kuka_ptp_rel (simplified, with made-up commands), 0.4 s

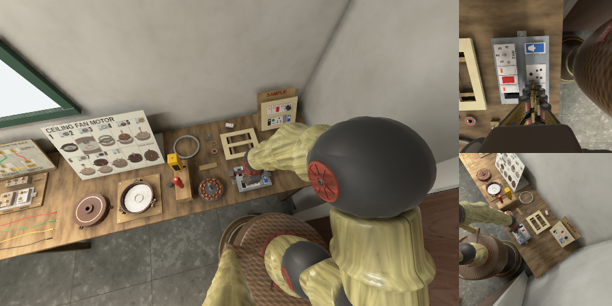R joints -40 -9 54 115 -1 19 97, 288 215 66, 1 0 -100, -83 -56 -1, 0. Torso joints 239. Camera 31 215 908, 39 15 -91, 35 -94 0

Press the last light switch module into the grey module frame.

PTP_REL {A1 0.32, A2 -0.18, A3 -3.33, A4 -1.56, A5 0.22, A6 5.14, A7 -3.89}
GRIP(40.0)
